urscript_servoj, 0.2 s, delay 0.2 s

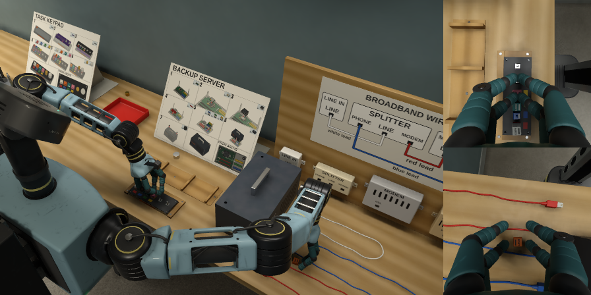R joints 96 60 -121 69 -78 91 89, 425 -474 839, -41 -4 -91, -12 99 0, 26, tips 19 -21 131, 19 21 131, -19 21 131, -19 -22 131. L joints 97 37 -114 115 -87 47 -107, 400 20 860, 1 -40 -91, -100 0 -1, 0, tips 19 7 130, 19 -6 130, -19 -5 131, -19 8 130. Torso joints 662. Base. Camera -215 -634 1872, 61 39 -69, 54 -84 0
servoj([1.6762, 1.0536, -2.1057, 1.2051, -1.3570, 1.5967, 1.5486]) # right
rq_move(195) # right
set_thumb([0.019, -0.021, 0.131]) # right
set_index([0.019, 0.021, 0.131]) # right
set_middle([-0.019, 0.021, 0.131]) # right
set_ring([-0.019, -0.022, 0.131]) # right
servoj([1.6938, 0.6507, -1.9841, 2.0041, -1.5102, 0.8166, -1.8656]) # left
rq_move(255) # left
set_thumb([0.019, 0.007, 0.130]) # left
set_index([0.019, -0.006, 0.130]) # left
set_middle([-0.019, -0.005, 0.131]) # left
set_ring([-0.019, 0.008, 0.130]) # left
set_torso([0.662])
set_base([0.000, 0.000, 0.0000])

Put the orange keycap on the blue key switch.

servoj([1.6392, 1.0366, -2.1072, 1.1888, -1.3564, 1.5600, 1.5513]) # right
set_index([0.019, 0.022, 0.131]) # right
set_middle([-0.019, 0.022, 0.131]) # right
set_ring([-0.019, -0.021, 0.131]) # right
set_thumb([0.019, 0.005, 0.130]) # left
set_index([0.019, -0.002, 0.128]) # left
set_middle([-0.019, -0.002, 0.129]) # left
set_ring([-0.019, 0.004, 0.129]) # left
set_base([0.000, 0.000, -0.0001])
